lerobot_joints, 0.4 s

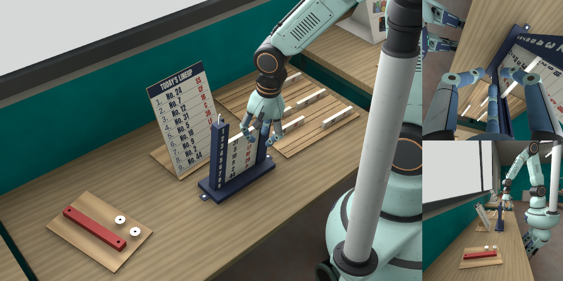R joints -21 6 135 -5 32 23, 289 115 201, 0 0 -100, 100 4 0, 32, tips 0 -25 147, 21 12 147, -21 12 146. Torso joints 282. Base. Camera -317 796 1036, 55 -47 -69, -62 -78 3
{"j1.pos": -21.0, "j2.pos": 5.7, "j3.pos": 135.3, "j4.pos": -5.1, "j5.pos": 32.4, "j6.pos": 23.0, "grip.pos": 23, "thumb_x.pos": 0.0, "thumb_y.pos": -24.6, "thumb_z.pos": 146.5, "index_x.pos": 20.7, "index_y.pos": 12.2, "index_z.pos": 146.6, "middle_x.pos": -20.7, "middle_y.pos": 12.2, "middle_z.pos": 146.5, "t1.pos": 281.9, "forward.pos": 0.0, "left.pos": 0.0, "turn_left.pos": 0.0}

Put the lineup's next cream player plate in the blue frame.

{"j1.pos": -5.8, "j2.pos": 4.2, "j3.pos": 142.3, "j4.pos": -1.8, "j5.pos": 26.4, "j6.pos": 5.8, "grip.pos": 23, "thumb_x.pos": 0.0, "thumb_y.pos": -24.8, "thumb_z.pos": 146.4, "index_x.pos": 20.9, "index_y.pos": 12.2, "index_z.pos": 146.7, "middle_x.pos": -20.8, "middle_y.pos": 12.2, "middle_z.pos": 146.4, "t1.pos": 281.9, "forward.pos": 0.0, "left.pos": 0.0, "turn_left.pos": 0.0}
